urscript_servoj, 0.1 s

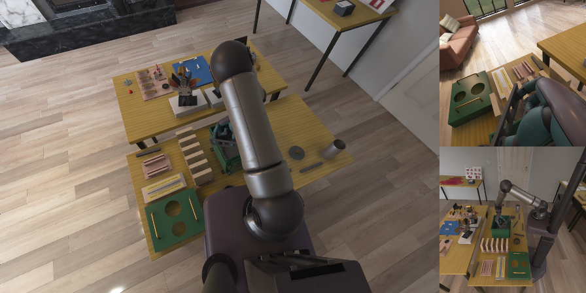R joints -12 63 -30 95 -116 -88 78, 400 71 268, -71 20 -67, 36 92 -11, 42, tips 16 8 124, 16 84 125, 7 45 62, -10 43 56, -22 42 51. Torso joints 835. Base. Camera 7 145 981, 46 -7 -88, -14 -99 0
servoj([-0.2121, 1.0916, -0.5242, 1.6517, -2.0301, -1.5337, 1.3561])
rq_move(144)
set_thumb([0.016, 0.008, 0.124])
set_index([0.016, 0.084, 0.125])
set_middle([0.007, 0.045, 0.062])
set_ring([-0.010, 0.043, 0.056])
set_little([-0.022, 0.042, 0.051])
set_torso([0.835])
set_base([0.000, 0.000, 0.0000])

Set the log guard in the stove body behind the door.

servoj([-0.1660, 1.1835, -0.5304, 1.4521, -2.2914, -1.6933, 1.1466])
rq_move(184)
set_thumb([0.020, 0.039, 0.119])
set_index([0.018, 0.054, 0.119])
set_middle([0.007, 0.045, 0.063])
set_little([-0.021, 0.042, 0.051])
